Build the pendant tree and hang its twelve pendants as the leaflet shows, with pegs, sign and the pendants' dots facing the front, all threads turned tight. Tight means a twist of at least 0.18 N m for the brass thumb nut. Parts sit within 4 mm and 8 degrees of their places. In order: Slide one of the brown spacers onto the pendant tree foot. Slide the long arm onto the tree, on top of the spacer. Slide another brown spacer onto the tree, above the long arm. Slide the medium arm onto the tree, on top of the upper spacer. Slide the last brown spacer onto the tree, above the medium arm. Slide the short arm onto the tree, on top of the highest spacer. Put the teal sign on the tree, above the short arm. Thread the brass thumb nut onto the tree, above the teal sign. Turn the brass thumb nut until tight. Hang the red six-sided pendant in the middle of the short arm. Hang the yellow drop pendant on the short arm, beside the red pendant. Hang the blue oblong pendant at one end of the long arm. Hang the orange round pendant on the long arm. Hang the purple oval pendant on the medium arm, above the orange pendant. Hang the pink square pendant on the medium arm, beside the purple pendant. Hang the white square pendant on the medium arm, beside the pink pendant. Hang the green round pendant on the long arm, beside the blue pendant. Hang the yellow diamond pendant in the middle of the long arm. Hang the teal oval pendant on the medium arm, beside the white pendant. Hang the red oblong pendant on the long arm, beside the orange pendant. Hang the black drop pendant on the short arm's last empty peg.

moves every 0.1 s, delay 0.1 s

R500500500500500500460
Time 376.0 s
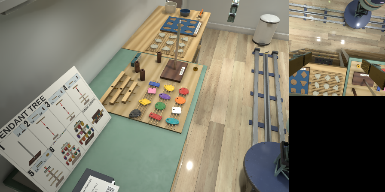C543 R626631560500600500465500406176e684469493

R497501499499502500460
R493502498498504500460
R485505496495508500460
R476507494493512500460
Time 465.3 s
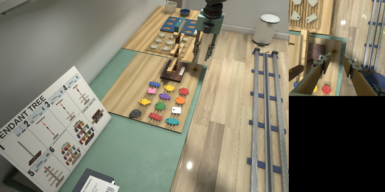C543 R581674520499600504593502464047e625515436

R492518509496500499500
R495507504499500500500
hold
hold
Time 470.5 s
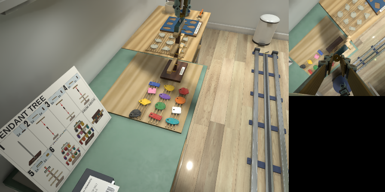C543 R546608517500600500594500533026e614508422

hold
R499502500
R499504500
R500506500
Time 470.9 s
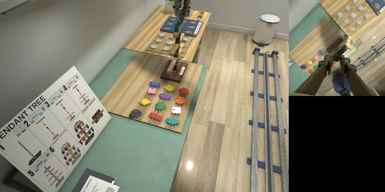C543 R546608517500600500594500533026e614508422

R500508500
R500508501
R500508501
R500507500
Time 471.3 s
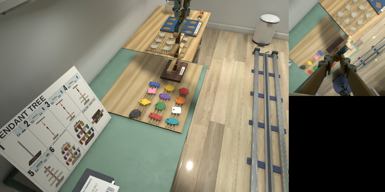C543 R546612517500600500594500533026e614509423

R500506500500500500504
R500504500
R500503499
hold
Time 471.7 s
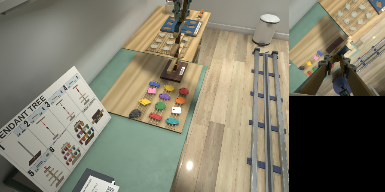C543 R546613518500600500594500533025e614509423

hold
hold
hold
hold
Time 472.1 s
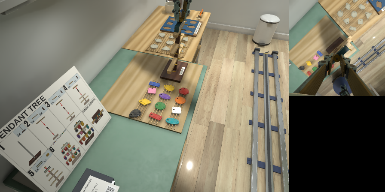C543 R546613518500600500594500533025e614509423

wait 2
R500503499500517500500
R500503499500534500500
R500503499500542500500
R500503499499543500500
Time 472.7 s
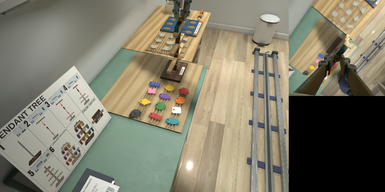C543 R546613518500600500600500503025e614508423

R500503499499544500500
R500503499499543500500
R500503499500543500500
R500503499500544500500
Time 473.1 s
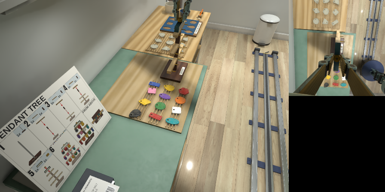C543 R546613518500600500584500445025e614508423

R500503499499544500500
R500503499499543500500
R500503499499543500500
R500503499500544500500
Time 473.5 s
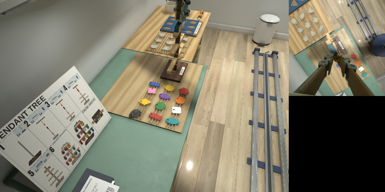C543 R546613518500600500537500407025e614508423

R500503499499544500500
R500503499499543500500
R500503499499543500500
R500503499500544500500
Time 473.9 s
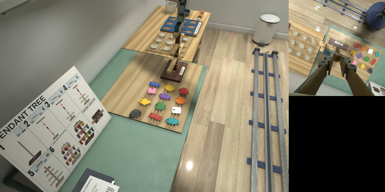C543 R546613518500600500476500403025e614508423

R500503499499544500500
R500503499499544500500
R500503499499543500500
R500503499500543500500
